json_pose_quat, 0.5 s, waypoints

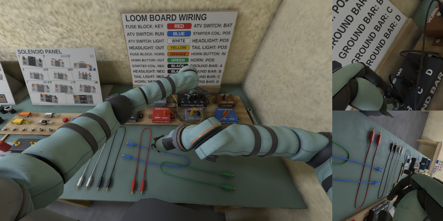R 347 90 146, 71 26 -66, -54 80 -27, 12, tips 14 22 90, 14 57 91, 6 36 63. L 666 37 66, 1 5 -100, -100 7 -1, 1, tips 12 -29 105, 15 -46 106, 5 -38 53. Base. Head 14 43. Camera 122 20 544, 64 18 -75, 24 -97 -2
{"right": {"position": [0.347, 0.090, 0.146], "rotation": [0.415, -0.318, 0.852, -0.001], "gripper": 0.012, "thumb": [0.014, 0.022, 0.090], "index": [0.014, 0.057, 0.091], "middle": [0.006, 0.036, 0.063]}, "left": {"position": [0.666, 0.037, 0.066], "rotation": [0.019, -0.682, 0.731, 0.014], "gripper": 0.001, "thumb": [0.012, -0.029, 0.105], "index": [0.015, -0.046, 0.106], "middle": [0.005, -0.038, 0.053]}, "base": [0.000, 0.000, 0.000], "head": [0.243, 0.751]}

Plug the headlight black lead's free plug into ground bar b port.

{"right": {"position": [0.346, 0.090, 0.146], "rotation": [0.416, -0.318, 0.852, -0.002], "middle": [0.005, 0.037, 0.063]}, "left": {"position": [0.665, 0.037, 0.068], "gripper": 0.015, "thumb": [0.013, -0.020, 0.104], "index": [0.013, -0.058, 0.105], "middle": [0.005, -0.036, 0.061]}}
